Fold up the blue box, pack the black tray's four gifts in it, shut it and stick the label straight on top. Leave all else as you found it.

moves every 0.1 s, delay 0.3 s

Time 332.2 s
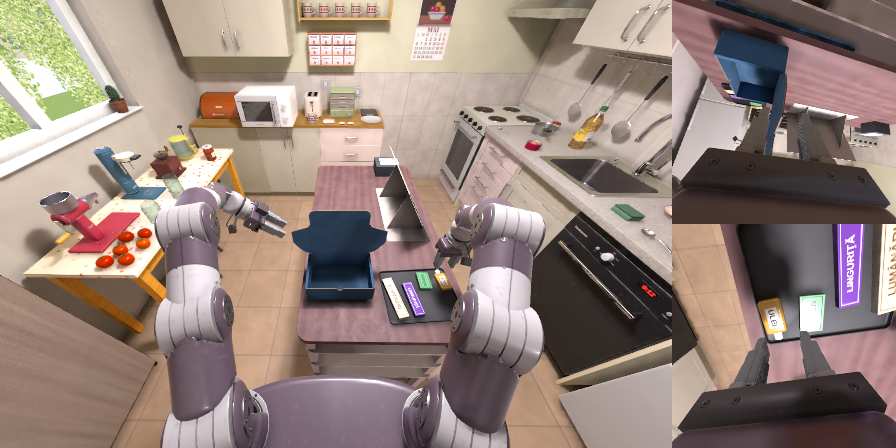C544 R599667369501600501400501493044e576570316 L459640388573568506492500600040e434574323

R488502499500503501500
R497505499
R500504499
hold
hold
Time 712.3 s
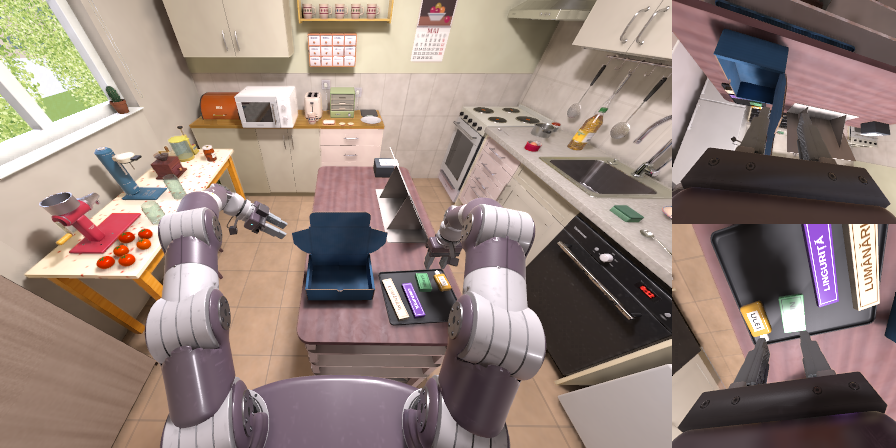C544 R591667369501600500400501500044e571569315 L459641388573568506492500600040e434577323

hold
hold
R500499499
R501499499
R508498499500498500500
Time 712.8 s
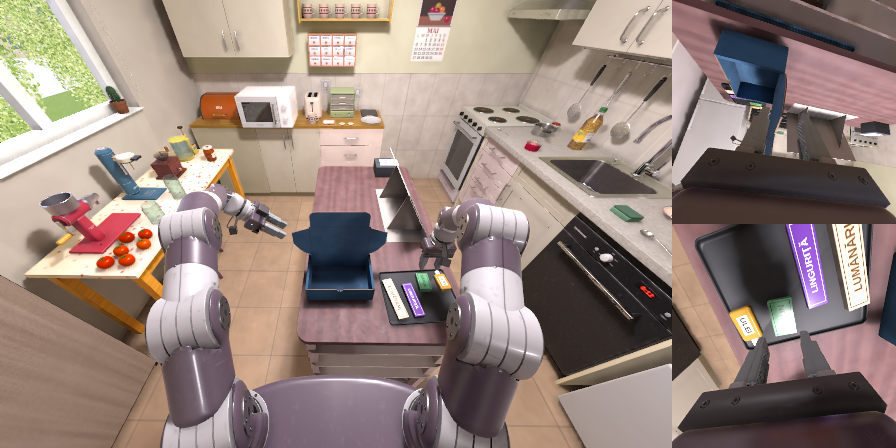C544 R588669369500600500400500503044e569570316 L459641388573568506492500600040e434577323

R517497500501496499500
R526496500501494499500
R531496499501493500500
R529496499501493500500
R523497499501494499500
R513501499
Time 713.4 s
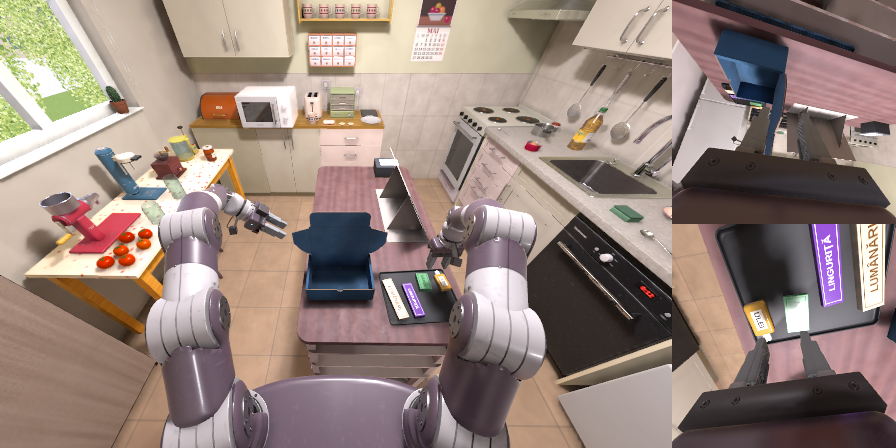C544 R596668369500600500400500496044e572571315 L459641388573568506492500600040e434577323

R503506499
hold
R499501499
hold
hold
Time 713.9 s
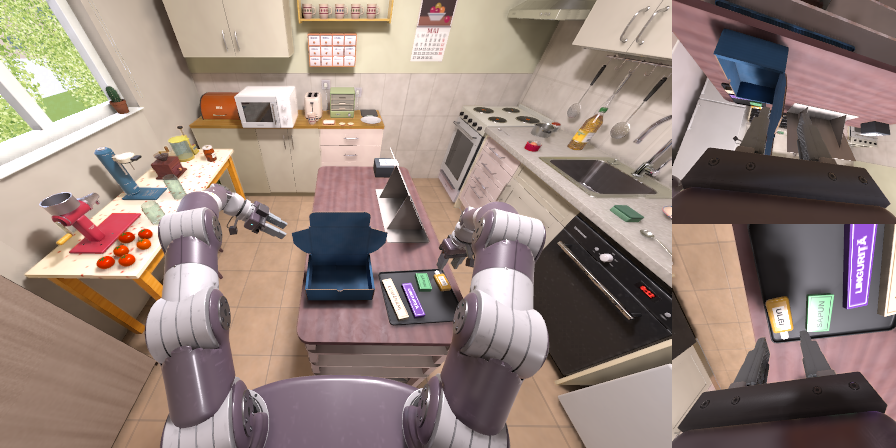C544 R604669369500600501401501489044e578573315 L459641388573568506492500600040e434577323

R492498499500502500500
R483496499500504500500
R473495499499506500500
R468495498499507501500
R471495499499507501500
R477497499499506501500
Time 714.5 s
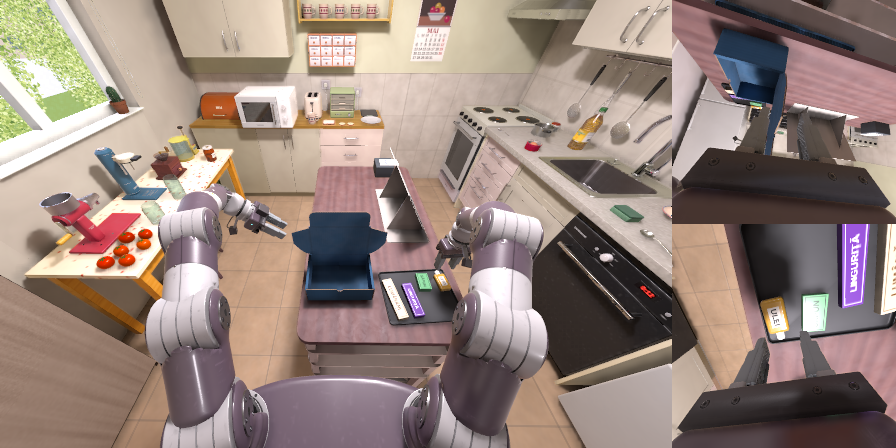C544 R601668369501600501400501492044e575572315 L459641388573568506492500600040e434577323

R487502499
R496506499
hold
hold
hold
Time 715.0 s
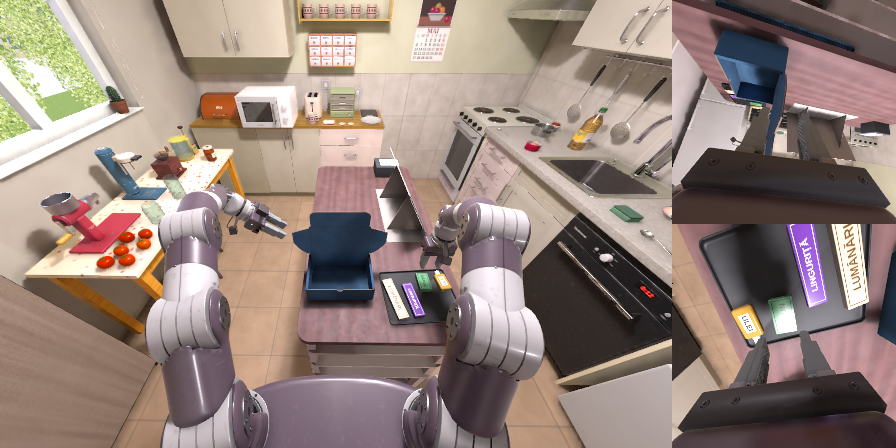C544 R588667369500600500400500503044e569569315 L459641388573568506492500600040e435577323

hold
R508498499501498500500
R517498499501496500500
R527497499501494499500
R532496499501493499500
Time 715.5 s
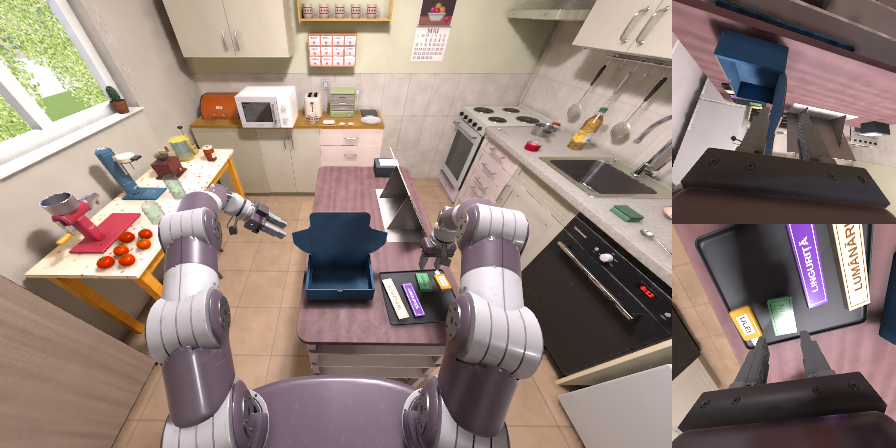C544 R588669369500600500400500502044e569570316 L459641388573568506492500600040e434577323

R529495499501493499500
R522497499500495499500
R512501499500497500500
R504506499
R500504499
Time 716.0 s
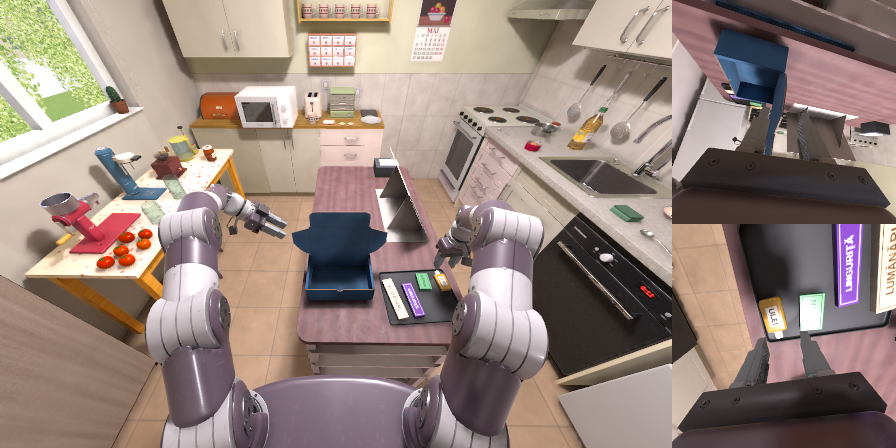C544 R602667369501600501400501491044e576572315 L459641388573568506492500600040e434577323

hold
hold
hold
R492498499500502500500
R483497499500504500500
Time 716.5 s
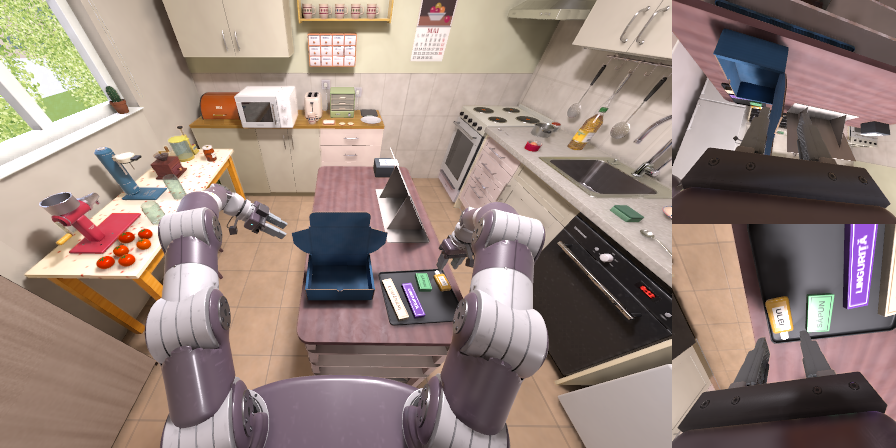C544 R604669369500600501401500489044e578573315 L459641388573568506492500600040e434577323

R473495498500506500500
R468495498499508500500
R470495498499507500500
R476497498499505501500
R487502499
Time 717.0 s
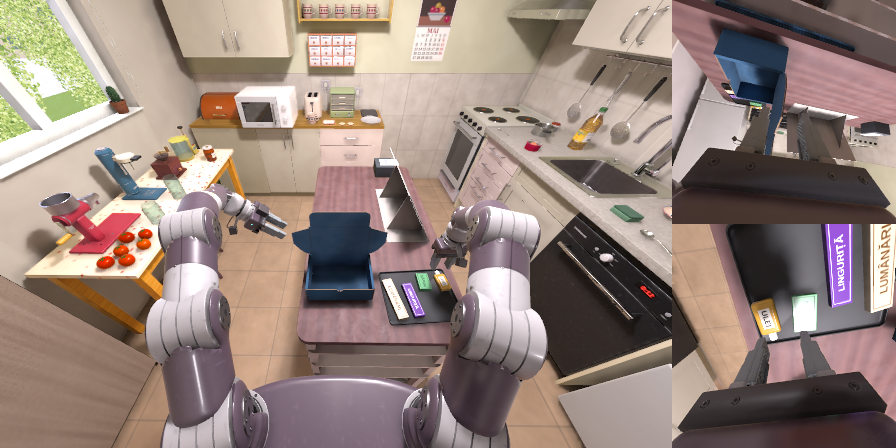C544 R596668369501600501400501496044e574571315 L459641388573568506492500600040e434577323

R496505499500501501500
R500504499
hold
hold
R500499499
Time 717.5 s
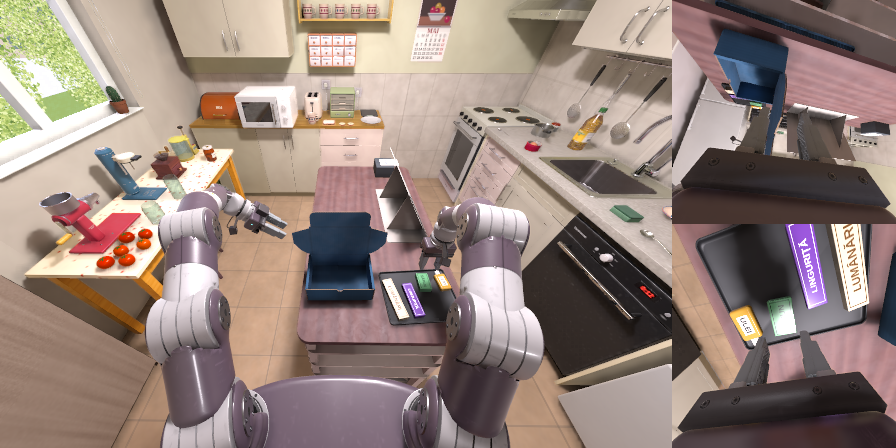C544 R588669369500600500400500503044e569569315 L459641388573568506492500600040e434577323

R502499499
R508498499500498500500
R517497499501496499500
R526497500501494499500
R531496500501493500500
R529496500501493500500
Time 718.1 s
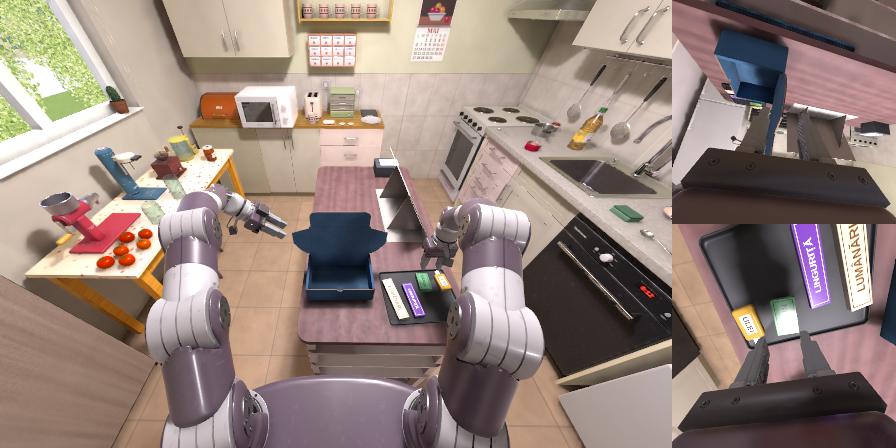C544 R590668369500600500400500501044e570570315 L459641388573568506492500600040e434577323

R523497499501494499500
R513501499
R503505499
R500504499
R499501499
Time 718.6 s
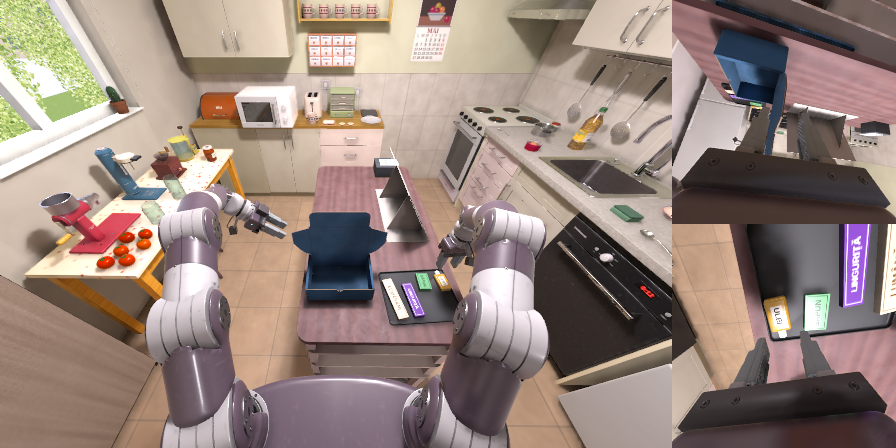C544 R604667369500600501401500489044e577572315 L459641388573568506492500600040e434577323

hold
hold
R492498499500502500500
R483497499500504500500
R473495499499506500500
R468495498499507501500
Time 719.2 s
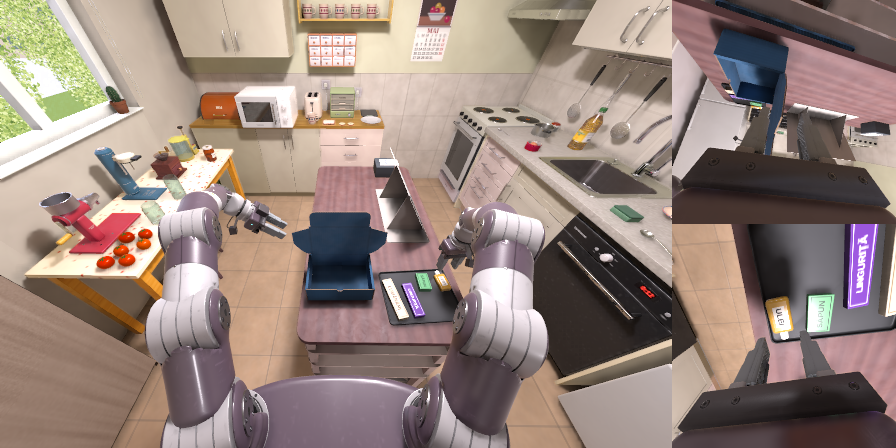C544 R604669369501600501401501489044e577573315 L459641388573568506492500600040e434577323

R470495499499507501500
R477497499499506501500
R487501498
R496506498
hold
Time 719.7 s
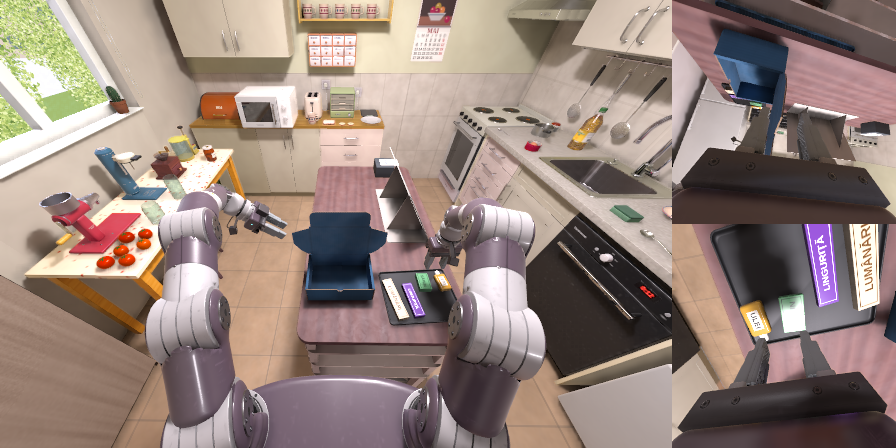C544 R591667369501600500400501500044e571570315 L459641388573568506492500600040e434577323

hold
hold
R500499499
R501499499
R508498499500498500500
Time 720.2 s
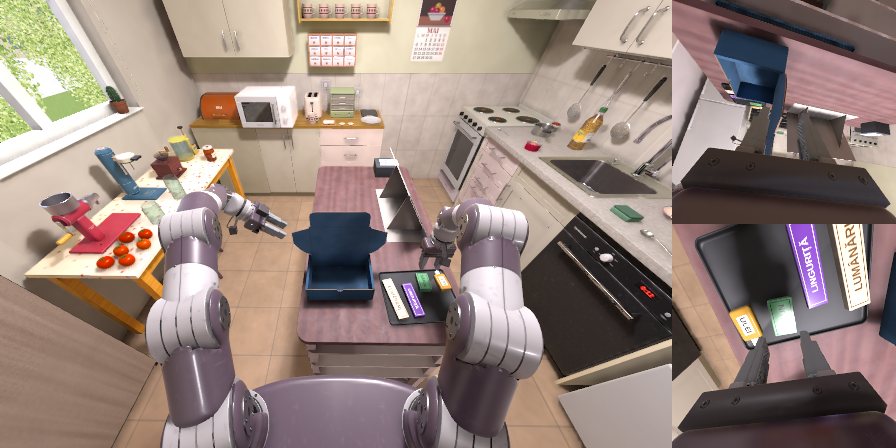C544 R588669369500600500400500503044e569570316 L459641388573568506492500600040e434577323

R517497499501496500500
R526497499501494499500
R531496499501493499500
R529496500501493500500
R523497500501494500500
R513501499
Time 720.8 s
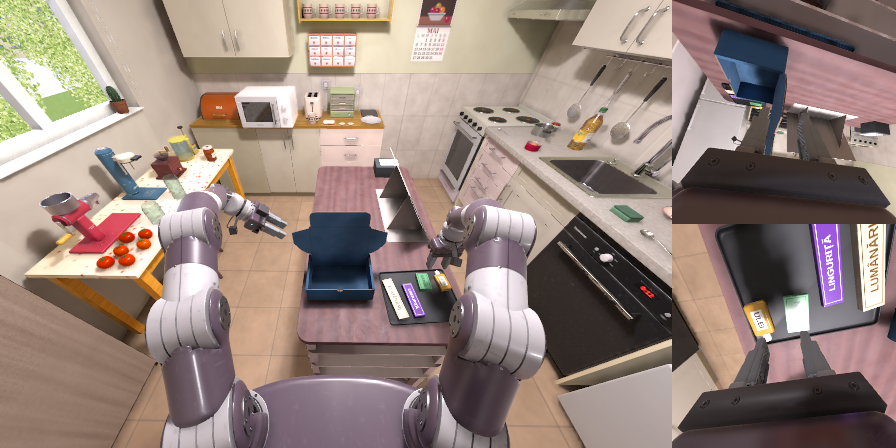C544 R596668369500600500400500496044e573571315 L459641388573568506492500600040e434577323

R504505499
R500504499500500499500
hold
hold
R491498498500502500500
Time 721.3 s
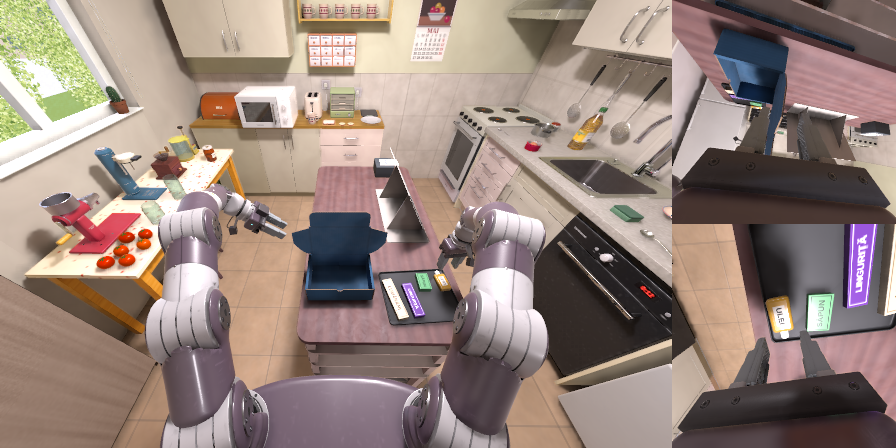C544 R604669369500600501401500489044e578573315 L459641388573568506492500600040e434577323

R482497498500504500500
R473495498500506500500
R468495498499508501500
R471495498499507501500
R478497498499505501500
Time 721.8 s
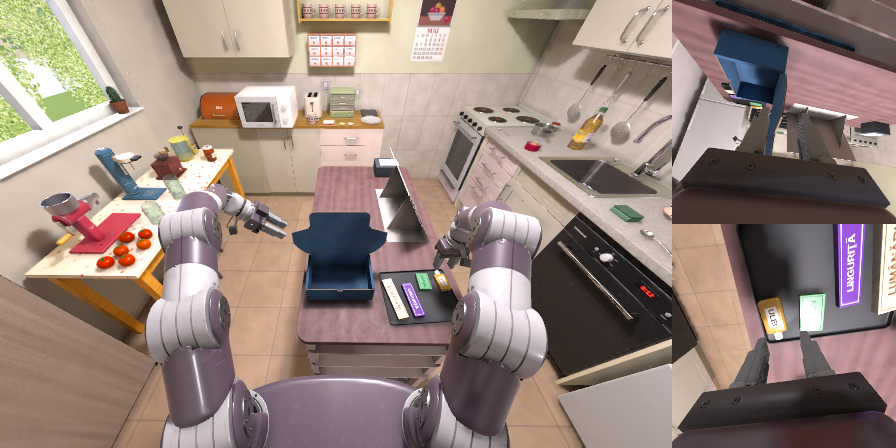C544 R599668369501600501400501493044e575572315 L459641388573568506492500600040e434577323

R487502499
R496505499500501500500
R500504499
hold
hold
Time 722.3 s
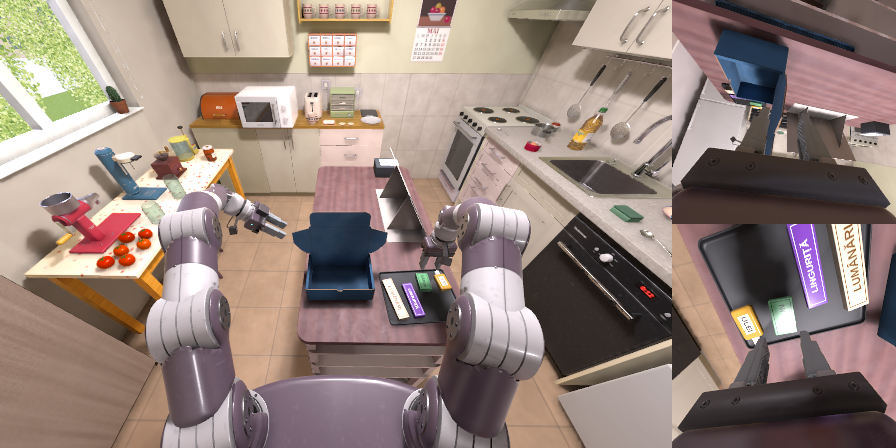C544 R588668369500600500400500502044e569569315 L459641388573568506492500600040e434577323

R500499499
R501499499
R508498499500498500500
R517497499501496500500
R526496500501494500500
R531496500501493500500
R528496499501493499500
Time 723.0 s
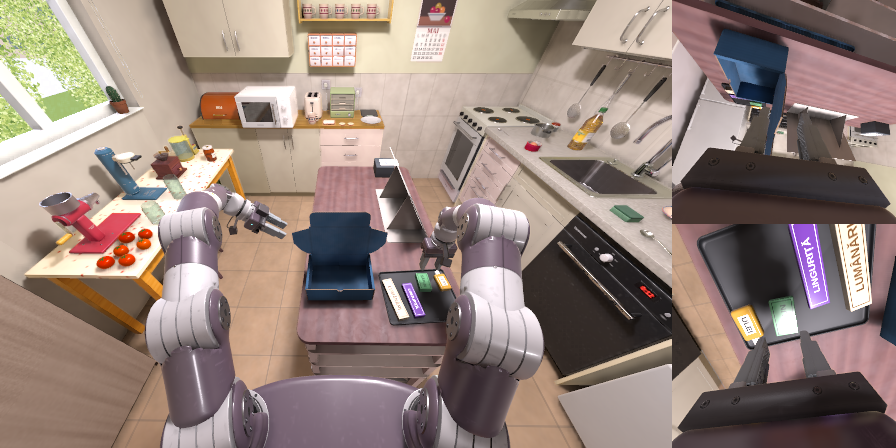C544 R589669369500600500400500501044e570570316 L459641388573568506492500600040e434577323

R522497499501494499500
R512501499
R504506499
R500504499
hold
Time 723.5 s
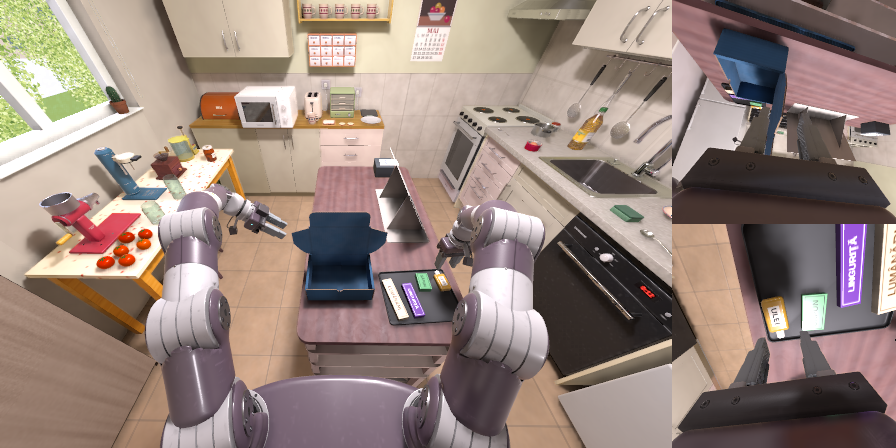C544 R603667369500600501401500490044e577572315 L459641388573568506492500600040e434577323

hold
hold
R492498499500502500500
R483497499500504500500
R473496499499506500500
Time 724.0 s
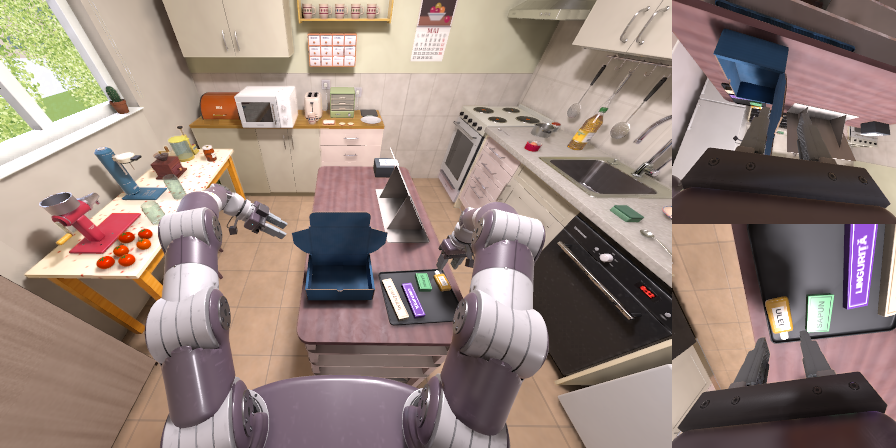C544 R604669369501600501401501489044e578573315 L459641388573568506492500600040e434577323

R468495499499507501500
R470495499499507501500
R477497498499506501500
R487501498
R496505499
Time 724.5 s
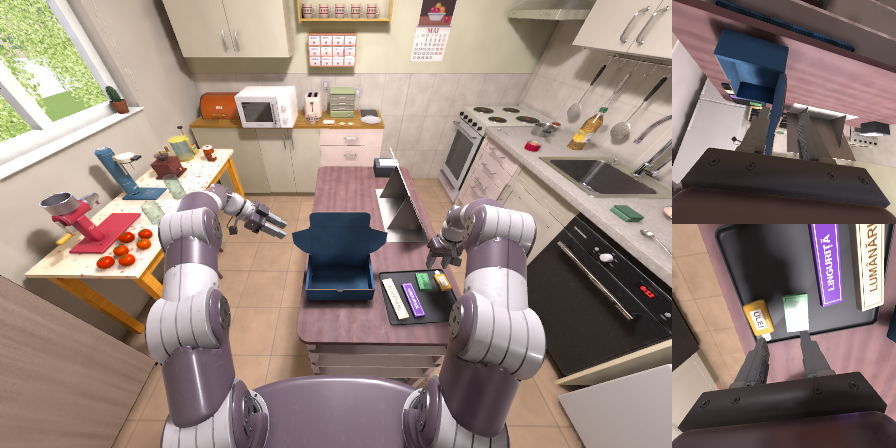C544 R592667369500600500400500499044e572570315 L459641388573568506492500600040e434577323

R500505499
hold
hold
hold
R508498499500498500500
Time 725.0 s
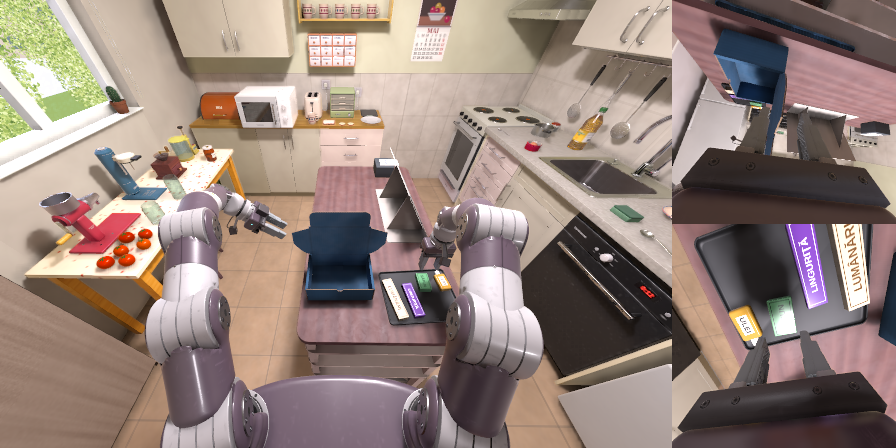C544 R588669369500600500400500503044e569570316 L459641388573568506492500600040e434577323

R517497499500496500500
R527496499500494500500
R531495499500493500500
R529495499501493500500
R523497499501494499500
R512502499500497499500
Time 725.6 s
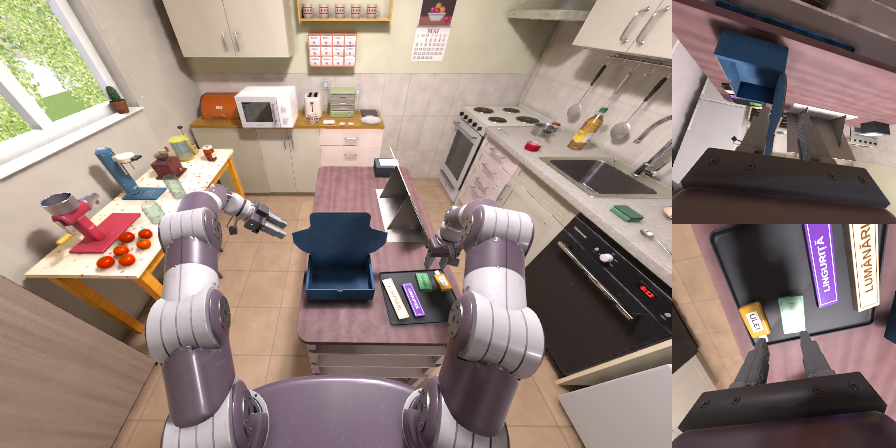C544 R594668369499600499400499497044e573571316 L459641388573568506492500600040e434577323

R503505499
R500504499
hold
hold
hold
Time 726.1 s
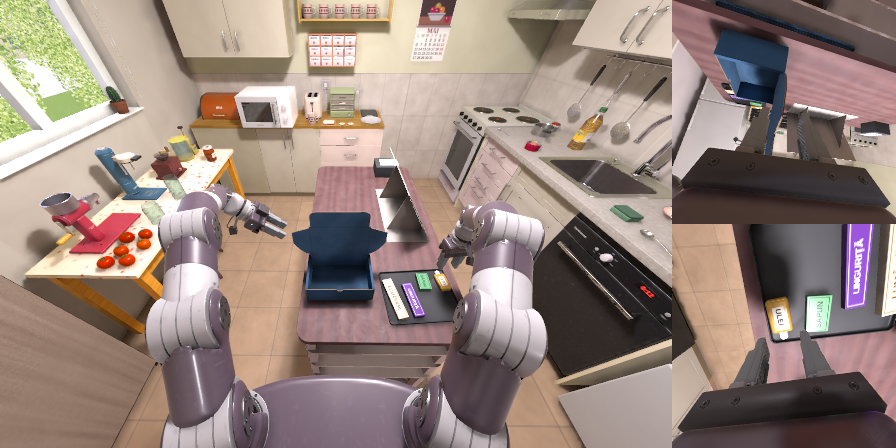C544 R604668369500600500401500489044e578574316 L459641388573568506492500600040e434577323

R491498499500502500500
R482497499500504500500
R474496499500506500500
R469495499500508500500
R471495499500507500500
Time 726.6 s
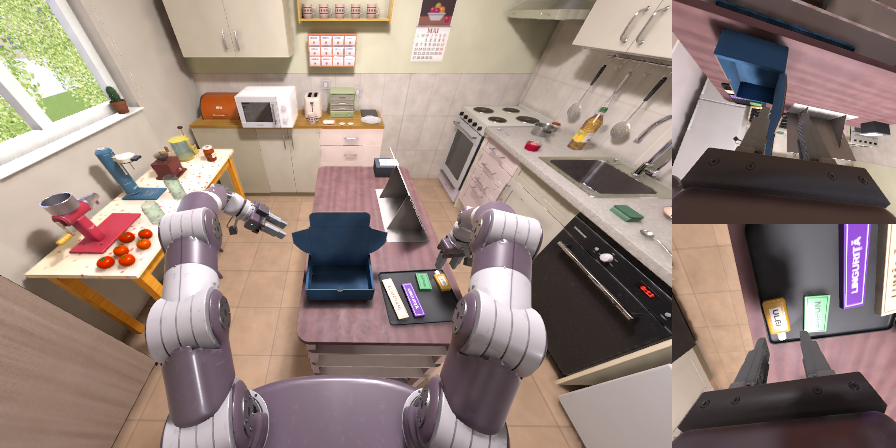C544 R602669369500600500400500491044e577573316 L459641388573568506492500600040e434577323

R477496499500505500500
R487501499500503501500
R496506499
R500505499
hold
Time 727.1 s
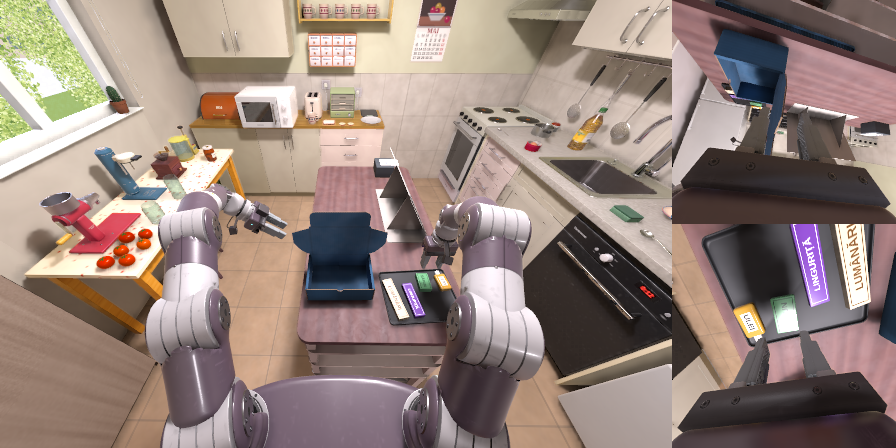C544 R588667369501600500400501502044e570569315 L459641388573568506492500600040e435577323

hold
hold
R508498499500498500500
R518497499500496500500
R527496498500494500500
R531496498500492500500
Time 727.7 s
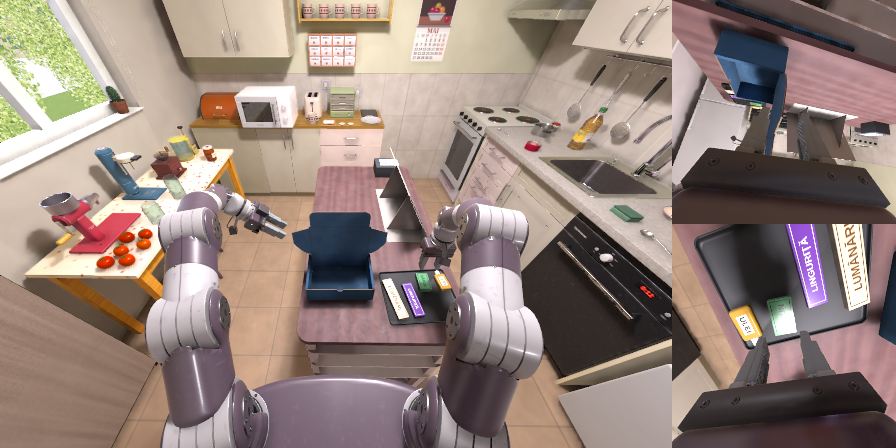C544 R588669369500600500400500503044e569570316 L459641388573568506492500600040e434577323

R528496499501493500500
R522497499501495499500
R512501498500497499500
R504505499
hold
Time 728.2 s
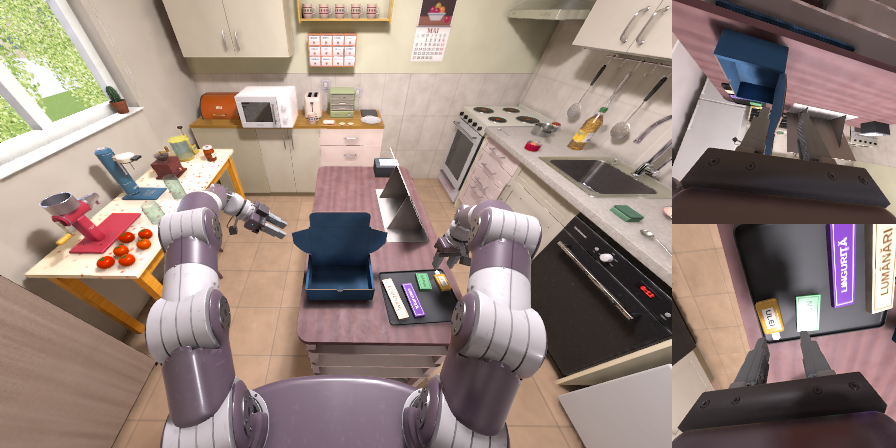C544 R601667369499600500400499492044e576572315 L459641388573568506492500600040e434577323

hold
hold
R491498499500502500500
R482497499500504500500
R474496499500506500500
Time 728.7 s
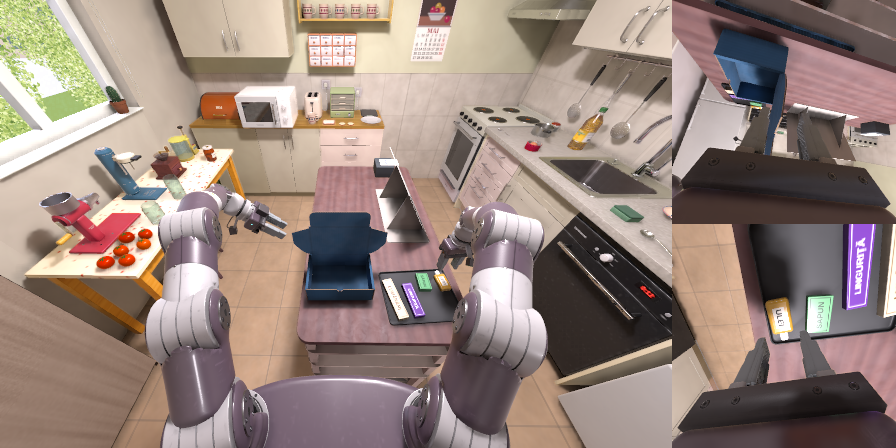C544 R604669368500600500401500489044e578574316 L459641388573568506492500600040e434577323

R469495499500507500500
R471496499500507500500
R477497499500506500500
R488501498
R496506498
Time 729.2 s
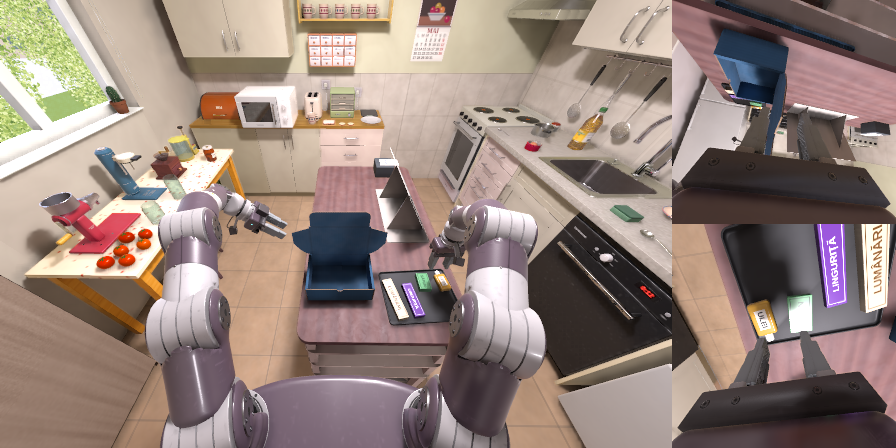C544 R594668369500600500400500497044e572571315 L459641388573568506492500600040e434577323

hold
hold
hold
R500499499
R501499499
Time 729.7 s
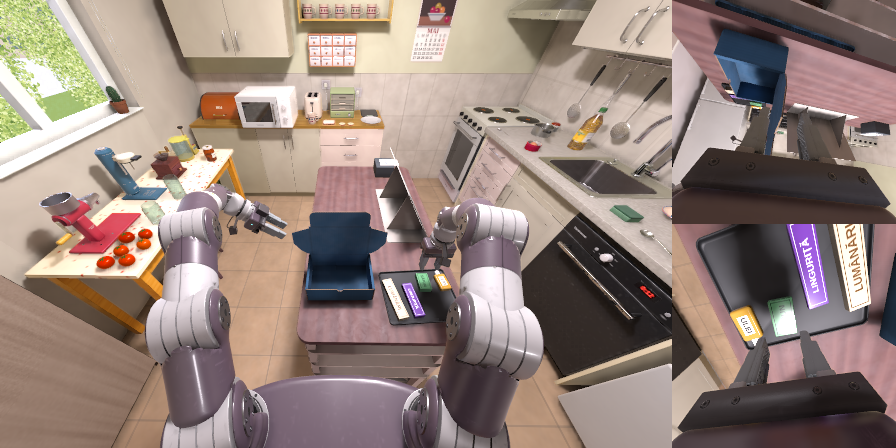C544 R588669369500600500400500503044e569570316 L459641388573568506492500600040e434577323

R508498499500498500500
R517497500501496500500
R526497500501494500500
R531496499501493500500
R529496499501493499500
R523497499501495499500
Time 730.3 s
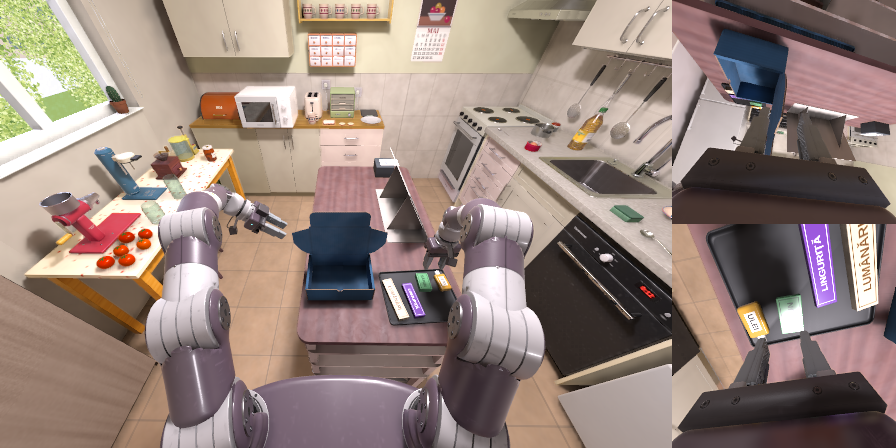C544 R593668369500600500400500498044e571570315 L459641388573568506492500600040e434577323

R512501499
R503505499500499500500
R500504499
hold
hold
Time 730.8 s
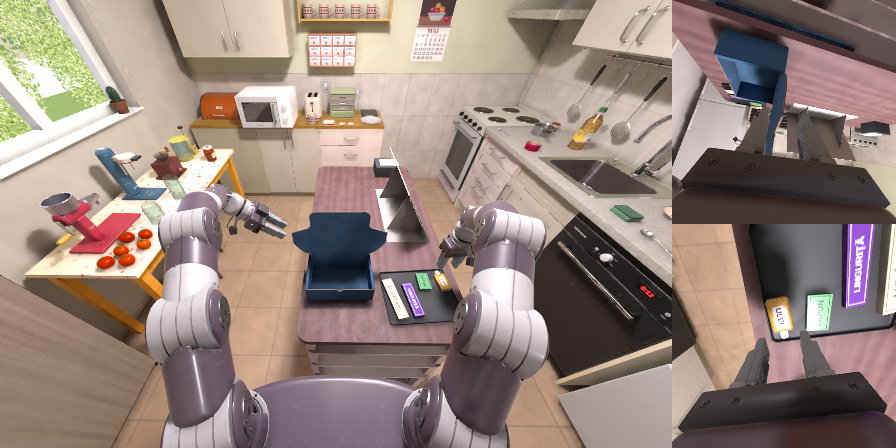C544 R604668369500600501401500490044e577573315 L459641388573568506492500600040e434577323

hold
R491498499500502500500
R482497499500504500500
R473495499500506500500
R468495498499507500500
R470495498499507500500
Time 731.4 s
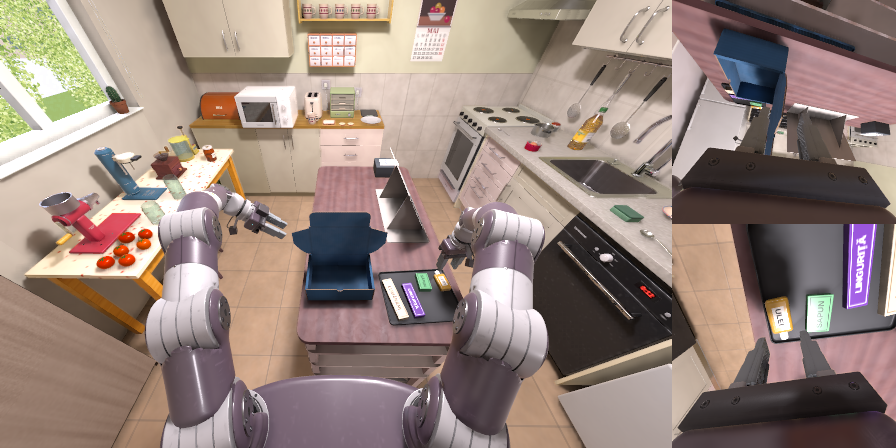C544 R603669369500600501400500491044e577573316 L459641388573568506492500600040e434577323

R477497498499506501500
R488501499
R497505499
R500505499
hold
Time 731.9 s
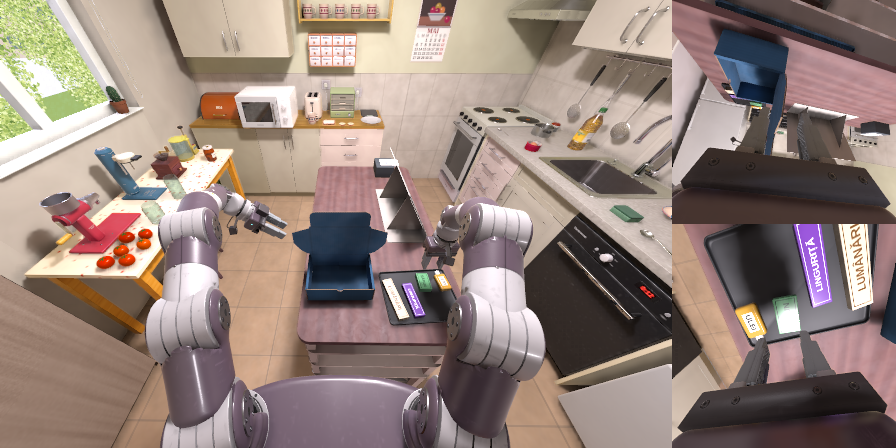C544 R589667369501600500400501502044e570569315 L459641388573568506492500600040e435577323

hold
hold
R508498499500498500500
R517497499500496500500
R526496499500494500500
